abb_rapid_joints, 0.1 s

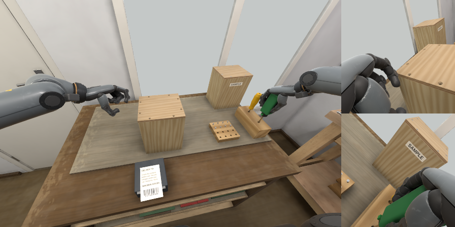R joints 19 117 -34 103 120 -36 -12, 521 -534 192, 0 -3 -100, 98 18 0, 35, tips 17 22 123, 26 73 125, 6 74 124, -15 73 121. L joints 60 92 -54 128 105 -31 20, 539 125 253, -2 -46 -89, -82 52 -25, 20, tips 17 -21 108, 26 -72 109, 6 -44 75, -13 -40 67. Torso joints 633. Base. Head -8 43. Camera 134 -13 574, 73 -10 -68, -14 -99 0
T_ROB_R: MoveAbsJ [19.4,117.4,-33.7,102.8,119.7,-36.1,-11.8], vmax, fine, tool0;
T_ROB_R: g_MoveTo 35.3;
T_ROB_R: Set_thumb [16.7,22.0,123.1];
T_ROB_R: Set_index [25.9,73.2,124.6];
T_ROB_R: Set_middle [5.6,74.4,124.3];
T_ROB_R: Set_ring [-14.9,73.3,120.7];
T_ROB_L: MoveAbsJ [60.3,91.7,-54.1,127.8,105.2,-31.1,20.4], vmax, fine, tool0;
T_ROB_L: g_MoveTo 20.2;
T_ROB_L: Set_thumb [17.2,-21.1,107.9];
T_ROB_L: Set_index [26.2,-71.7,109.1];
T_ROB_L: Set_middle [5.6,-43.9,75.3];
T_ROB_L: Set_ring [-13.1,-40.0,66.6];
Set_torso [633.4];
Set_base [0.0,0.0,0.0];
Set_head [-7.8,42.9];

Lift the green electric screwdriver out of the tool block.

T_ROB_R: MoveAbsJ [22.7,119.9,-31.4,101.0,123.0,-42.3,-12.6], vmax, fine, tool0;
T_ROB_R: g_MoveTo 20.7;
T_ROB_R: Set_thumb [22.8,67.6,102.0];
T_ROB_R: Set_index [23.9,44.2,114.7];
T_ROB_R: Set_middle [5.6,58.5,119.2];
T_ROB_R: Set_ring [-14.0,66.6,118.9];
T_ROB_L: MoveAbsJ [60.3,91.7,-54.1,127.8,105.2,-31.0,20.4], vmax, fine, tool0;
T_ROB_L: Set_thumb [17.1,-21.2,107.9];
T_ROB_L: Set_index [26.1,-71.5,109.4];
T_ROB_L: Set_middle [5.6,-44.0,75.4];
T_ROB_L: Set_ring [-13.0,-39.9,66.3];
